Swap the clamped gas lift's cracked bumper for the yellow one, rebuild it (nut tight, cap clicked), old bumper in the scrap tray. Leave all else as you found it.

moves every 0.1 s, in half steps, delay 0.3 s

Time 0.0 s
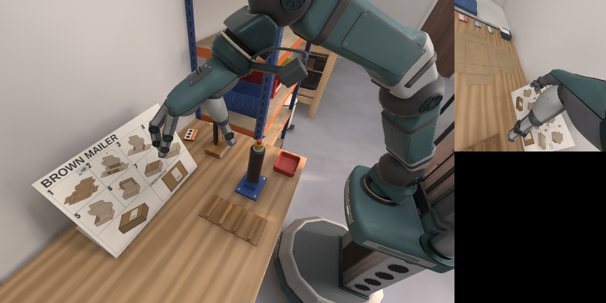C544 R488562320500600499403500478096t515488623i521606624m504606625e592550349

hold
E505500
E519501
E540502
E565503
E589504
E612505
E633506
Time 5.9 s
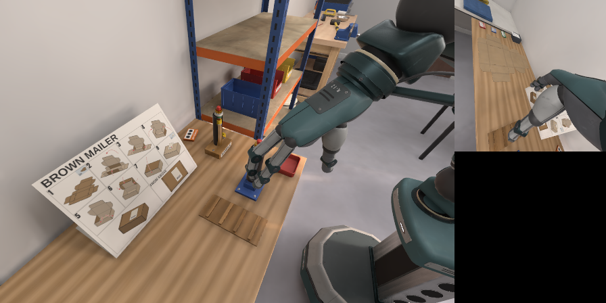C544 R525562305500600499402500478096t515488623i521606624m504606625e629550334

E320468
E327469
E340472
E356475
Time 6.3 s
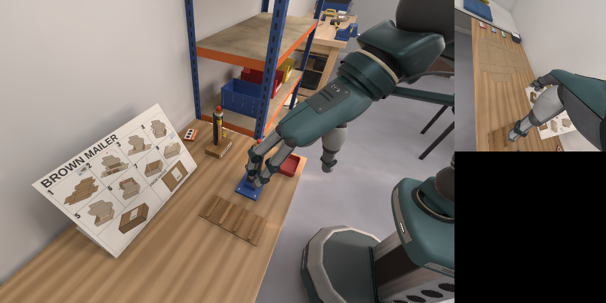C544 R525562305500600499402500478096t515488623i521606624m504606625e629550334

E376478
E398482
E424486
E451491
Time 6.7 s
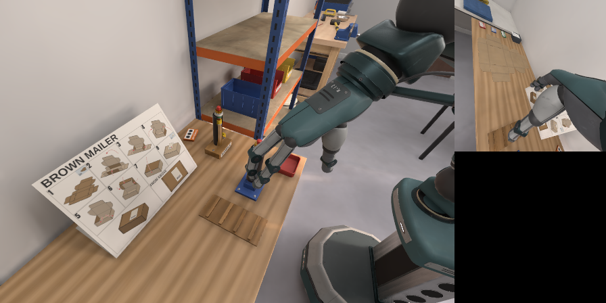C544 R525562305500600499402500478096t515488623i521606624m504606625e629550334

hold
hold
hold
hold
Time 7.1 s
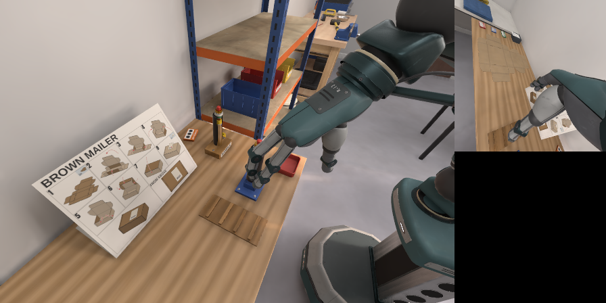C544 R525562305500600499402500478096t515488623i521606624m504606625e629550334

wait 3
Rm500498500
Ri498500500m500481499
Ri496500500m500456485
Ri495500500m501446462
Rm502460457
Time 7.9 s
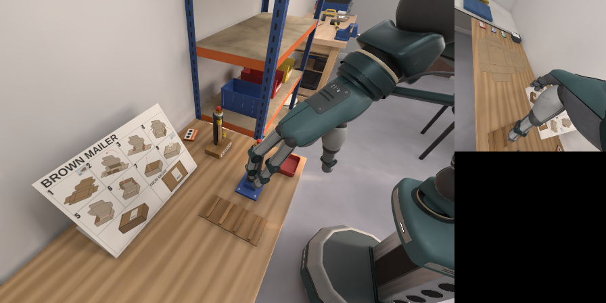C544 R525562305500600499402500478096t515488623i521606624m504604625e629550334

Ri498500500m502484470
Rm501496488
Rm500499494
Rt500501500i500499500m500500495
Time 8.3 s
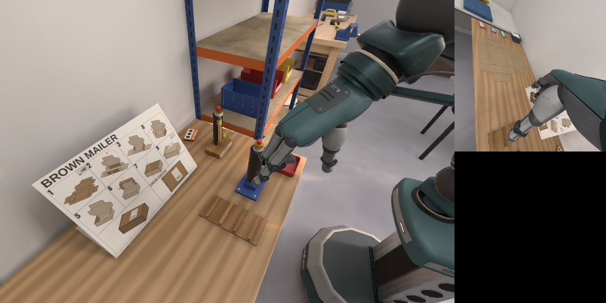C544 R525562305500600499402500478072t515488623i516604624m505545585e629550334

R500504509500502500500t500512501i500489501
R503510523500504500500t500513501i500487501
R504518540500506500500t500513499i500485495
R505522555500510500500t500511493i500486487
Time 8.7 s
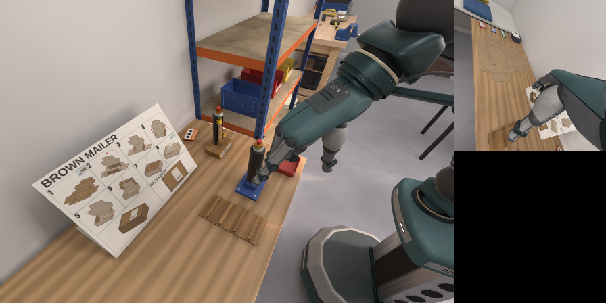C544 R525562305500600499402500478070t515489623i516604624m506544575e630550334

R503526564500512500500t500513485i500487484
R502528566500512500500t501510485i501490489
R504528567500512500500t501511489i501491495
R506528566500512500500t500509496i500498499
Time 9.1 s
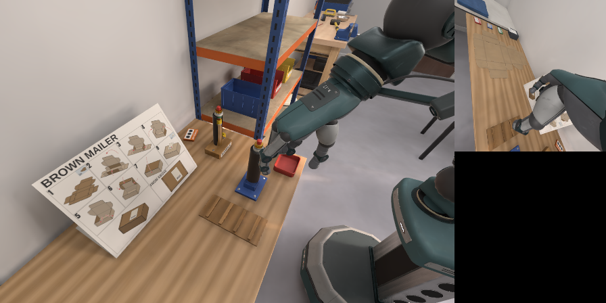C544 R526566314500600499401500484040t515508620i516581616m506544574e636546338

R504528567500512500500t500508497i501495497m500500499
R503528568502510499500t500503499i500496499m500499500
R503528568502510499500
R504528567500512500500t501500500i500499501m500500501
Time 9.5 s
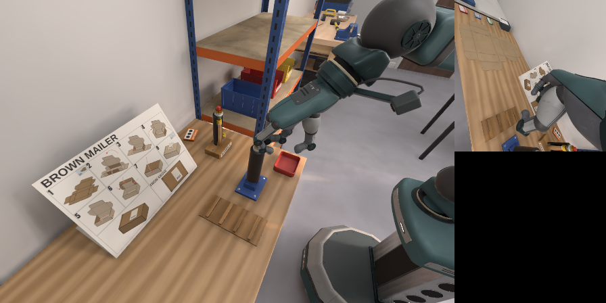C544 R527572327500600499400500492023t516521607i516573608m506544574e641543342

R504530567500512500500t500501500i500498500
R504528567501512502500t501511497i502489496m500500498
R505528569501512502500t500501500i500499500m500500499
R505528569500512500500t500499501i499503502m500500501
